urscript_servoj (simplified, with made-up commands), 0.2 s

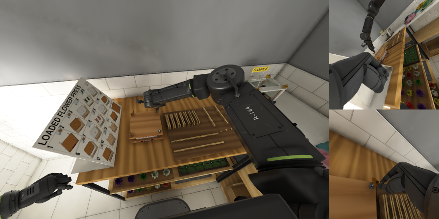R joints 98 11 -122 82 58 -71 114, 616 -56 910, 9 -2 -100, 87 -49 9, 0, tips 13 35 104, 14 45 105, 6 38 53, -9 36 47, -18 35 43. L joints 85 118 -121 127 145 -40 -100, 266 319 907, 20 -34 -92, -46 80 -39, 0, tips 17 -37 68, 15 -40 104, 5 -37 63, -9 -34 56, -19 -33 51. Torso joints 726. Base. Head -10 46. Camera 132 -12 1397, 69 -12 -72, -17 -99 0
right: servoj([1.7039, 0.1847, -2.1249, 1.4255, 1.0180, -1.2420, 1.9954])
right: rq_move(255)
right: set_thumb([0.013, 0.035, 0.104])
right: set_index([0.014, 0.045, 0.105])
right: set_middle([0.006, 0.038, 0.053])
right: set_ring([-0.009, 0.036, 0.047])
right: set_little([-0.018, 0.035, 0.043])
left: servoj([1.4893, 2.0645, -2.1041, 2.2157, 2.5387, -0.7063, -1.7509])
left: rq_move(255)
left: set_thumb([0.017, -0.037, 0.068])
left: set_index([0.015, -0.040, 0.104])
left: set_middle([0.005, -0.037, 0.063])
left: set_ring([-0.009, -0.034, 0.056])
left: set_little([-0.019, -0.033, 0.051])
set_torso([0.726])
set_base([0.000, 0.000, 0.0000])
set_head([-0.1709, 0.7983])

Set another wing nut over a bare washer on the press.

right: servoj([1.7026, 0.1831, -2.1320, 1.4350, 0.9938, -1.2454, 2.0193])
right: set_thumb([0.015, 0.046, 0.100])
right: set_index([0.015, 0.034, 0.100])
right: set_middle([0.005, 0.037, 0.053])
right: set_ring([-0.009, 0.036, 0.046])
left: rq_move(253)
left: set_index([0.015, -0.040, 0.105])
set_base([0.000, 0.000, -0.0002])
